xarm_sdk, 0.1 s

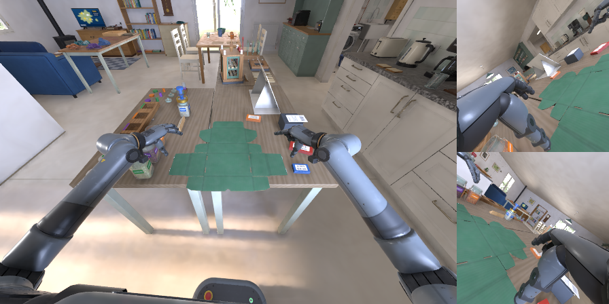R 640 -208 975, 39 25 -89, 74 49 46, 70, tips 16 -12 122, 29 105 124, 6 44 75, -13 40 67. L 609 286 975, 42 -22 -88, -79 39 -48, 92, tips 17 7 124, 29 -101 125, 6 -101 124, -17 -101 121. Base. Head 4 45. Camera 131 6 1420, 70 5 -71, 7 -100 0
right.set_servo_cartesian([639.8, -208.2, 974.5, 152.4, 0.2, 123.6])
right.set_gripper_position(621)
right.move_thumb(16.3, -12.4, 122.0)
right.move_index(28.9, 104.8, 123.9)
right.move_middle(5.6, 43.7, 75.1)
right.move_ring(-13.1, 40.2, 67.1)
left.set_servo_cartesian([609.3, 285.8, 974.5, -151.3, -0.6, -116.8])
left.set_gripper_position(813)
left.move_thumb(16.7, 7.5, 123.5)
left.move_index(28.5, -100.8, 124.8)
left.move_middle(5.6, -100.9, 124.5)
left.move_ring(-17.4, -100.9, 121.0)
base.move(0.0, 0.0, 0.0)
head.move(3.9, 45.4)

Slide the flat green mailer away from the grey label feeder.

right.set_servo_cartesian([648.1, -209.3, 964.9, 156.9, 0.0, 122.1])
right.set_gripper_position(603)
right.move_thumb(17.3, -10.4, 123.0)
right.move_index(28.9, 102.8, 124.9)
right.move_middle(5.6, 43.6, 75.0)
right.move_ring(-13.0, 40.2, 67.8)
left.set_servo_cartesian([616.1, 288.8, 964.8, -156.2, -1.1, -115.7])
left.set_gripper_position(796)
left.move_thumb(16.7, 5.5, 123.5)
left.move_index(28.5, -99.8, 124.8)
left.move_middle(5.6, -99.9, 124.5)
left.move_ring(-17.4, -99.9, 121.0)
base.move(0.2, 0.0, 0.0)
head.move(3.9, 45.5)
